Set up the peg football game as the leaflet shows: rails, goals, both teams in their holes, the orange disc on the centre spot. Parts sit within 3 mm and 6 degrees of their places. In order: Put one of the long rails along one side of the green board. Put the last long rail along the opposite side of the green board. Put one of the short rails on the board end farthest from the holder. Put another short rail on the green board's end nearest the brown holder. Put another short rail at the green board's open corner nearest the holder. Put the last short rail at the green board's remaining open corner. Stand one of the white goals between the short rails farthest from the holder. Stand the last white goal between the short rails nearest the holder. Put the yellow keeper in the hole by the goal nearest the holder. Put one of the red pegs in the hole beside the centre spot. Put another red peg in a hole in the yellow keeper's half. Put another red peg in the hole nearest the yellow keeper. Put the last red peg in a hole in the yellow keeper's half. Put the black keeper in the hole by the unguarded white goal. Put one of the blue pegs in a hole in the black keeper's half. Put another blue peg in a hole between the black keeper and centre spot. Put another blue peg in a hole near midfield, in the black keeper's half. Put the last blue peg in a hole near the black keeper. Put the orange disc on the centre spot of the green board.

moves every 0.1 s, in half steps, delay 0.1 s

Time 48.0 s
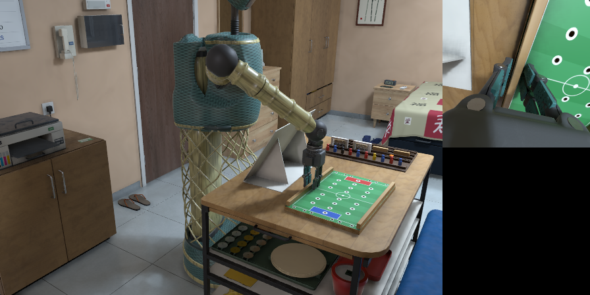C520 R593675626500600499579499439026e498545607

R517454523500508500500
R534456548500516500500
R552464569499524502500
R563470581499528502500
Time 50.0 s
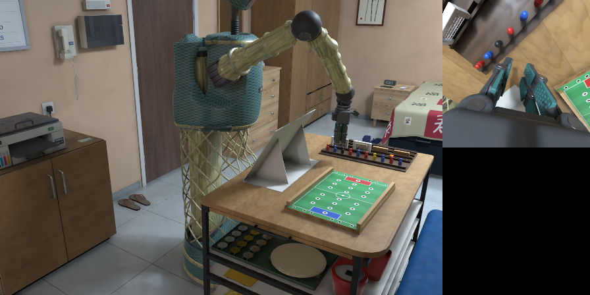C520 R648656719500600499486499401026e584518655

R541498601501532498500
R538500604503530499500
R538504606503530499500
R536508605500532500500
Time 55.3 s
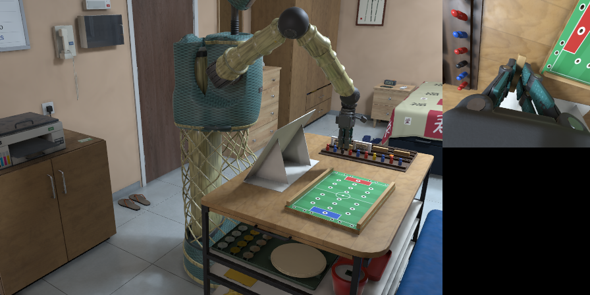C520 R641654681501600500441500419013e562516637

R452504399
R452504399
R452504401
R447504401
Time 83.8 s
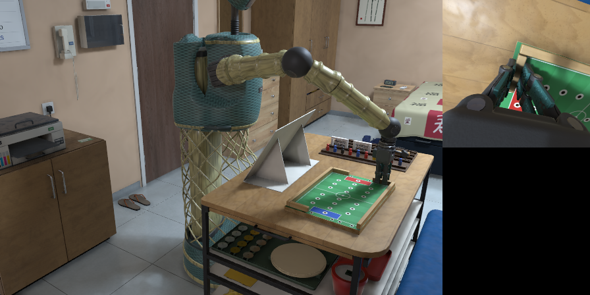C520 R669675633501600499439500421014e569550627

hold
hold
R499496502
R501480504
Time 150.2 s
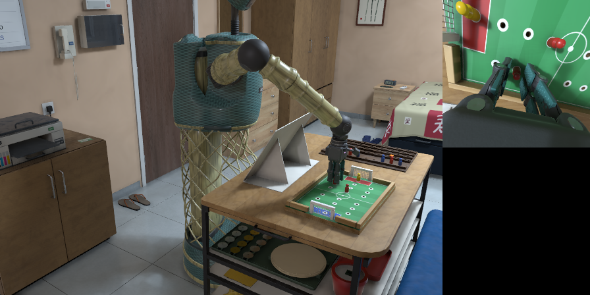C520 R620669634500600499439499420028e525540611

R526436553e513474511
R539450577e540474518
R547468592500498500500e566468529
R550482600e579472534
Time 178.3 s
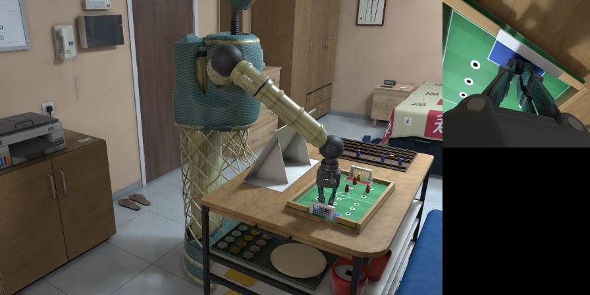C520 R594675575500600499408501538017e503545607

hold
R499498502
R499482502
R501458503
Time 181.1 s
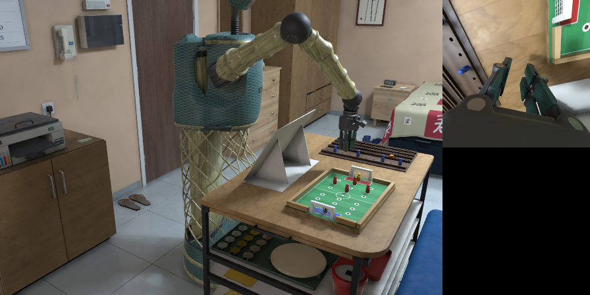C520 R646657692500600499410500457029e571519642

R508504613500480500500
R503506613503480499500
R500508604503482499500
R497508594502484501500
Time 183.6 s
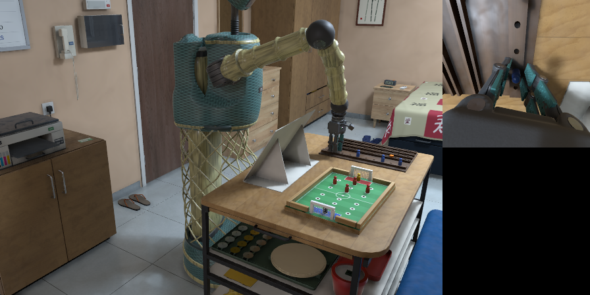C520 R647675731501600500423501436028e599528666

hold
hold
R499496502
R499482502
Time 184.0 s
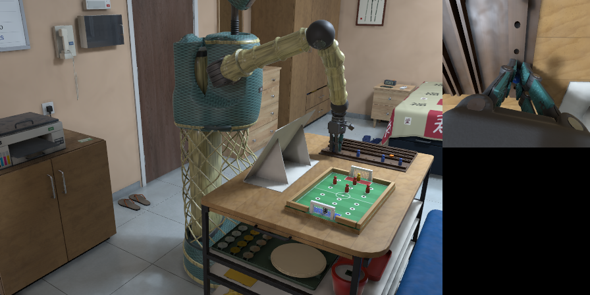C520 R647675731501600500423501436011e599528666

R501464498
R505448480499498502500
R510442459
R515450431500498500500
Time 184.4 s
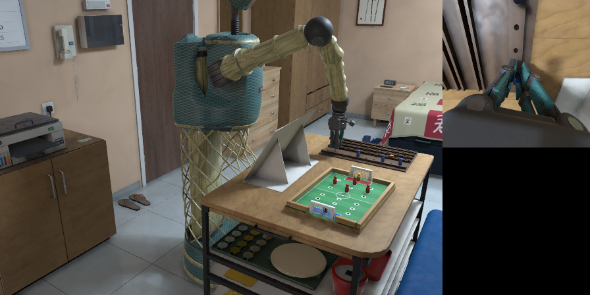C520 R647667729501600500423500436011e592523661

R519462409500496500500
R516474398
R515482395500496500500
R511486394
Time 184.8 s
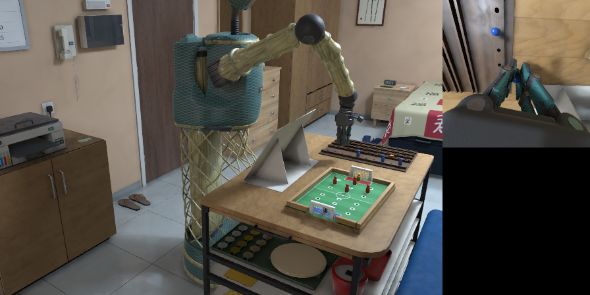C520 R651659709500600500425500434011e580523647

R507488394498496499500
R501492392498496499500
R497494393500496500500
R490494393500496500500
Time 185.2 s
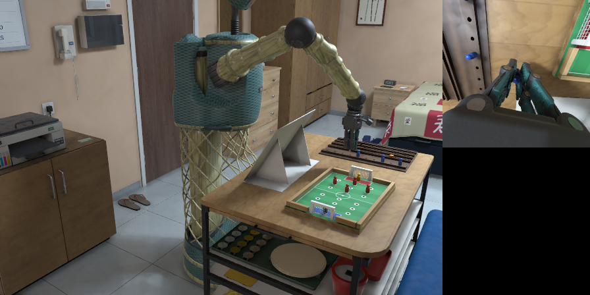C520 R652657685501600500427501432011e568526635

R485496395497494501500
R479498395
R473500395498496499500
R467498398500496500500
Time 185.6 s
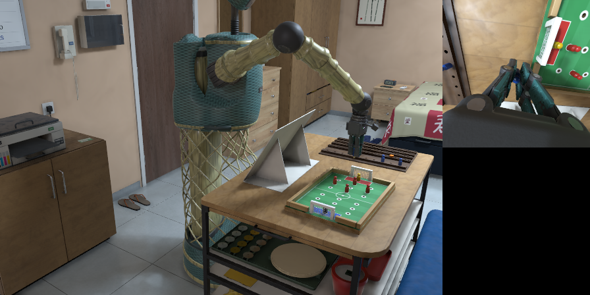C520 R648656662500600500429500429011e554529626

R460498400500494500500
R455498404
R450498407498496499500
R444498411497496501500
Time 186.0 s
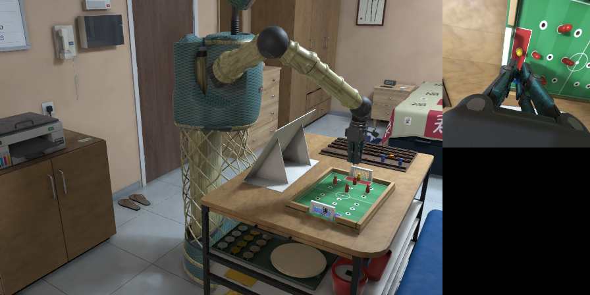C520 R639656640501600500432500427011e538532617

R439498413499496502500
R436500417499494502500
R431500419
R425502423498496499500
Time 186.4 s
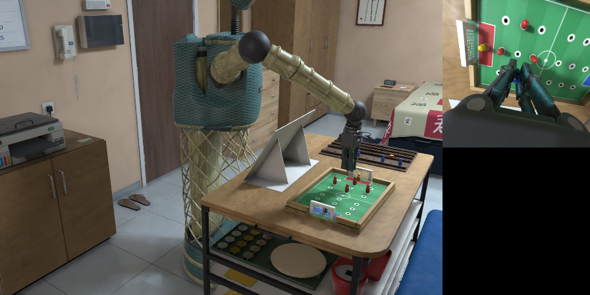C520 R625656621500600500435500424011e520536611

R420504430500496500500
R419506434499496502500
R420508437499496502500e412536486
R424512444497496501500
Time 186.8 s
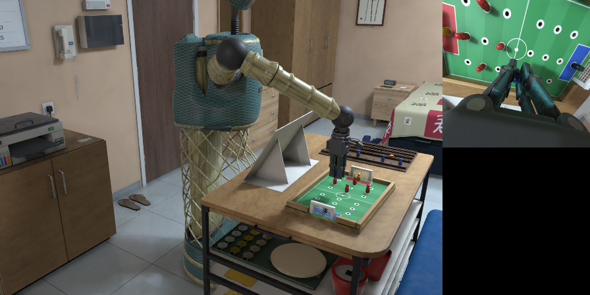C520 R608657605500600500437500423011e500543607

R428516452
R438518460499498502500
R444522466499496502500
R454526474
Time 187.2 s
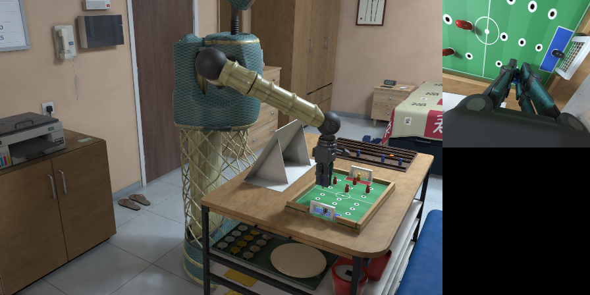C520 R593661595500600499439500421011e484551606

R464526481
R477528488
R489528496
R496522499
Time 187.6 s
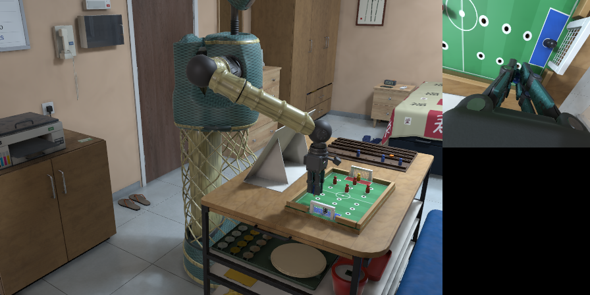C520 R586667591500600499439499421011e480555606

R499514502
hold
hold
hold
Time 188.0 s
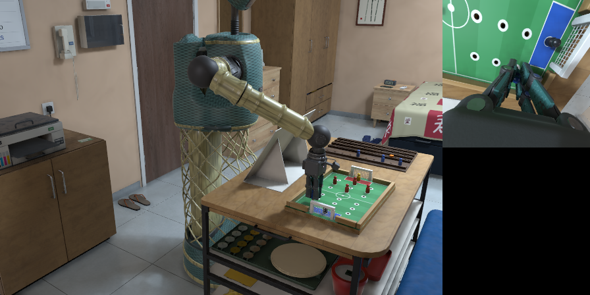C520 R586670591499600499439499421011e481555606

hold
R500500500
R502502501
R501506503
R501508503
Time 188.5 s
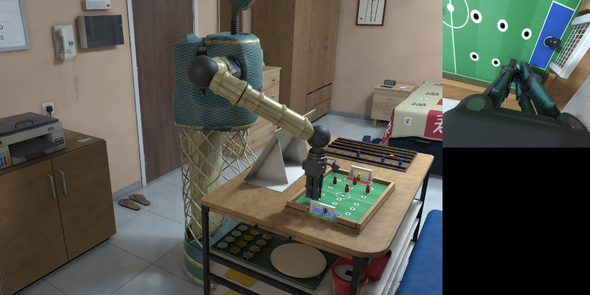C520 R586671591499600499439499421011e482555606

R500508500
R500508500
R499508502
R499510502
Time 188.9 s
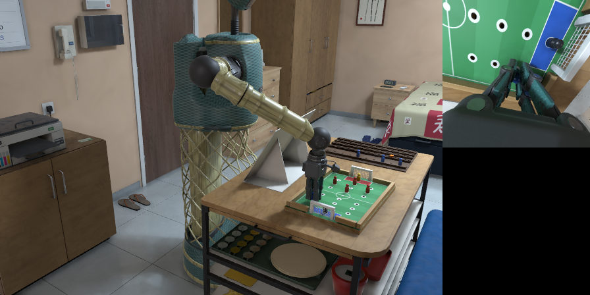C520 R586673591499600499439499421011e483555606

R499512502
R500512500
R500506500
hold
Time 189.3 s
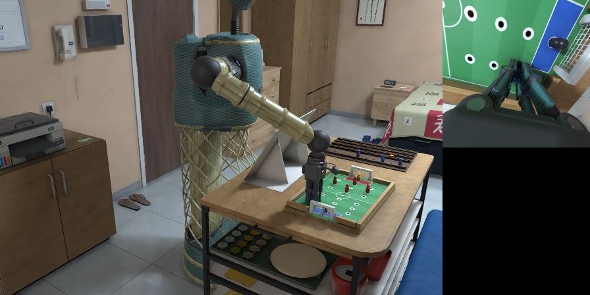C520 R586675591500600499439499421011e484555606

hold
R499500502500500500517
hold
hold
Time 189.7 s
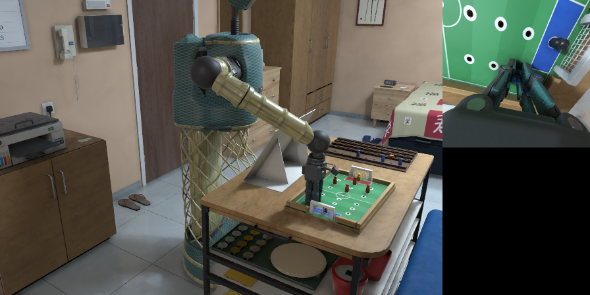C520 R586675591500600499439499421028e484555606

hold
R501492503
R501470503
R504448506
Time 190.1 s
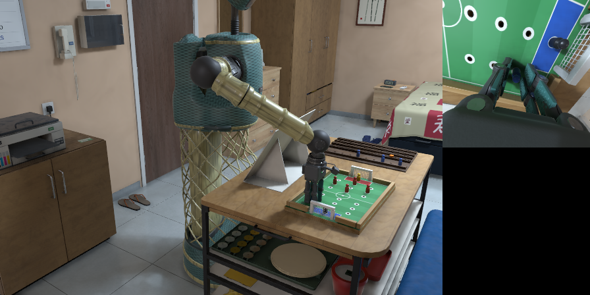C520 R586673591500600499439499421028e482555606

R517436525
R531438546
R547450567
R556464583
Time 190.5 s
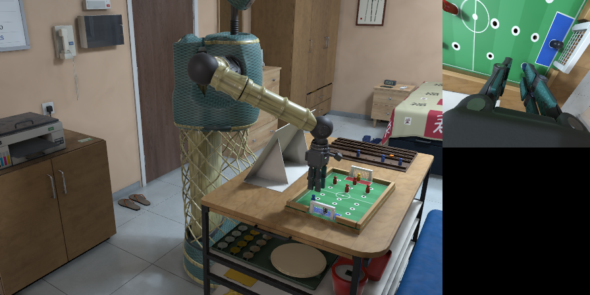C520 R592661599500600499439499421028e484550607

R562474591500498500500
R561480593
R562486591
R560490589
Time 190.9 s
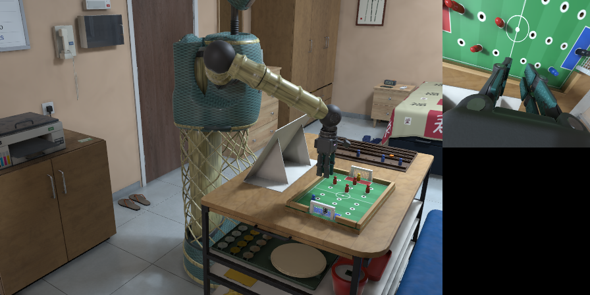C520 R605656619500600498440499420028e501540608

R559494586e580476513
R559496586
R562498589
R564496592
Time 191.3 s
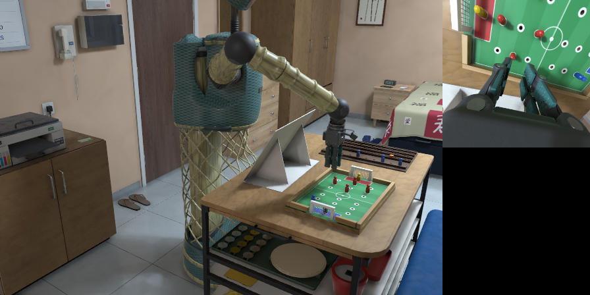C520 R618655637500600499440499420028e520534612

R561496593500498500500
R562498591
R562498589
R562500589
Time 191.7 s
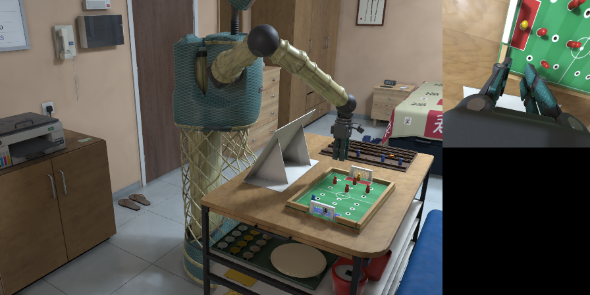C520 R632655657500600498441499420028e541529620

R562498589503498499500
R562500589
R560500589
R560502589
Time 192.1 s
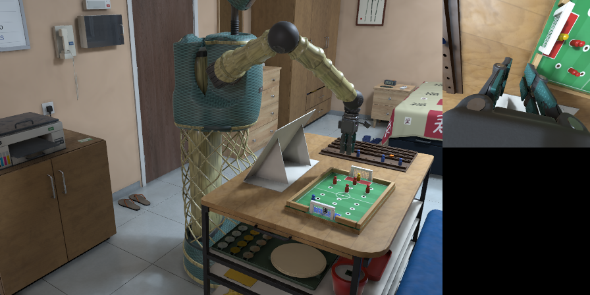C520 R645655677500600499441499419028e560527629

R562502589
R560504589
R561506587501498498500
R560510584
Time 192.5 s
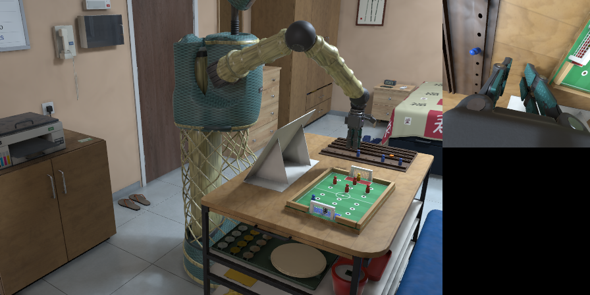C520 R658656696500600499442499419028e577528642

R554512578
R545516566
R537518553
R527522539
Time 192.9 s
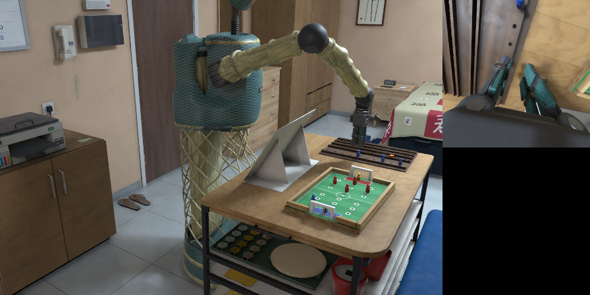C520 R669660711500600500442500419028e590532652

R516522522
R505520510
R501512503
hold
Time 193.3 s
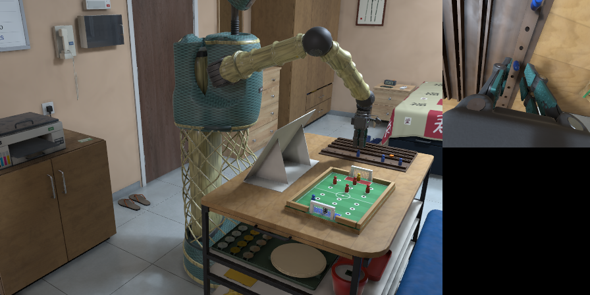C520 R671664714500600500442500419028e594534655

hold
R500502500
R498514499
R499528497
R501538498
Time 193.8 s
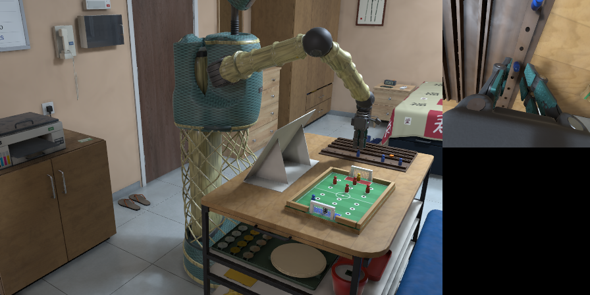C520 R671666714500600500442500418028e594536655

R500540500
R499534502
R499524502
R500514500
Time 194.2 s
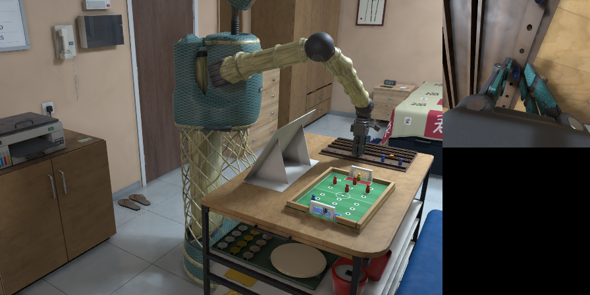C520 R671674714500600500442500418028e597540656

R500506500
R500502500
R499500502500500500472
hold
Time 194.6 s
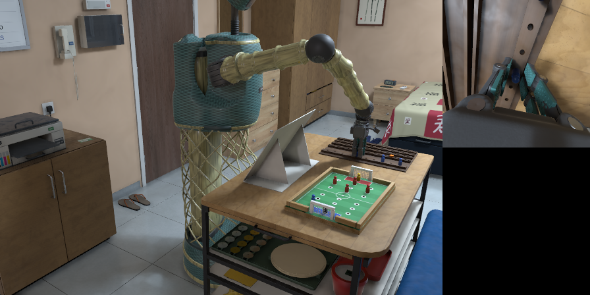C520 R671675714500600500442500419028e597541656

hold
R500500500
R500496500
R500482500
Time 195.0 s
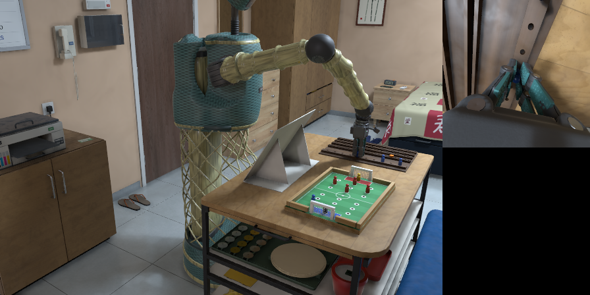C520 R671675714500600500442500419011e597541656

R499462497
R488446479
R477440456
R463448430
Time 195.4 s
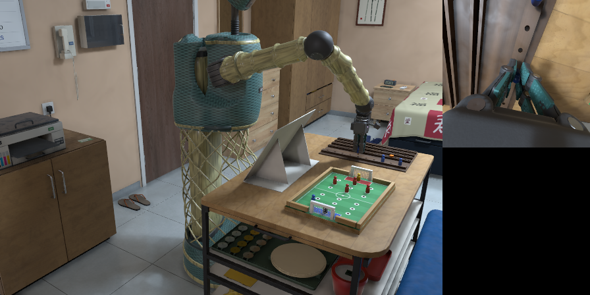C520 R669666711501600500442500418011e591534652

R454462412
R448474404
R449482402
R449486402497502501500
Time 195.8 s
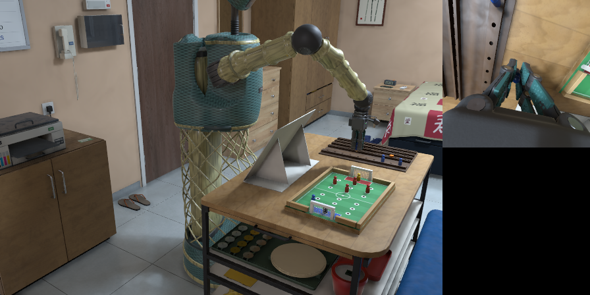C520 R659659691501600500442501419010e574530638

R449490402
R447492401
R447494401
R448496400
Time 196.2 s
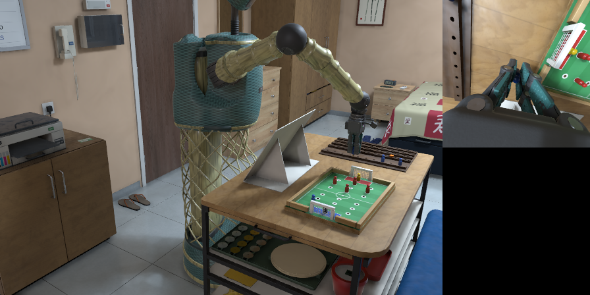C520 R648657670501600499441500419010e556530626

R450498400
R449498402500502500500e416520456
R450498400
R448498400
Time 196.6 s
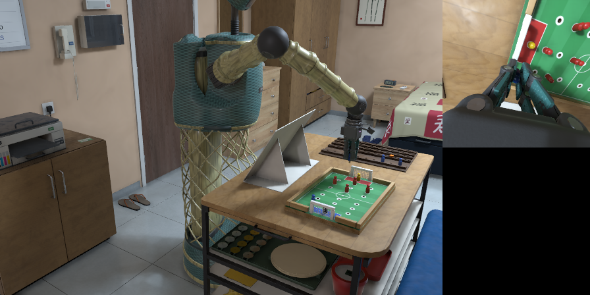C520 R637656648501600500441500420010e537533617

R449500402
R449502402
R450502405
R449506402499502502500
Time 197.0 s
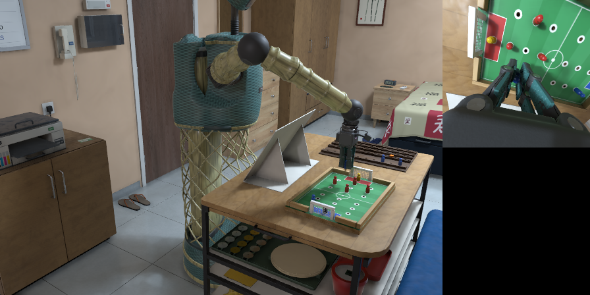C520 R626656626501600500441500420010e520538611

R451508403
R453512410
R458514418
R464516426
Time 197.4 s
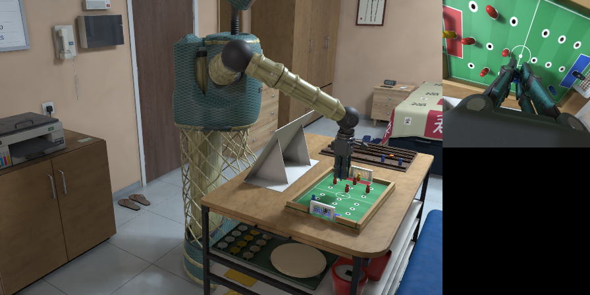C520 R615659605500600500440500420010e508544608

R466520438
R471526448
R480528459
R488530475498502499500
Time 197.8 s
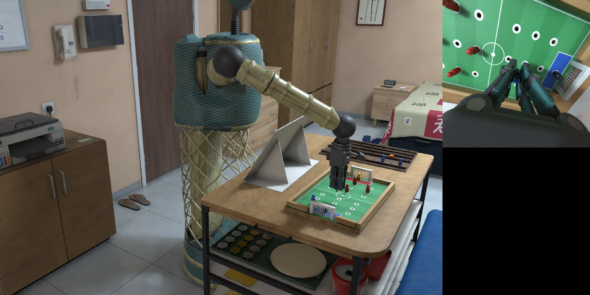C520 R608664592500600500440500420010e504548606

R494530487
R497524497
R498516499
hold
